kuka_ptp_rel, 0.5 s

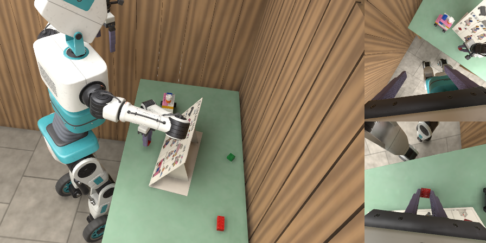R joints 84 52 -122 128 -119 64 -35, 297 -213 780, 0 0 -100, 88 48 0, 31. L joints 111 35 -60 119 -51 115 -82, 272 137 1195, 0 0 -100, 0 -100 0, 128. Torso joints 385. Base. Camera -361 -1124 2182, 47 49 -74, 79 -61 11

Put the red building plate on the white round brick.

R: PTP_REL {A1 6.07, A2 -10.19, A3 14.03, A4 -12.97, A5 19.83, A6 9.27, A7 20.73}
R: GRIP(0.0)
L: PTP_REL {A1 0.04, A2 -0.05, A3 -0.01, A4 0.08, A5 0.04, A6 -0.05, A7 0.12}
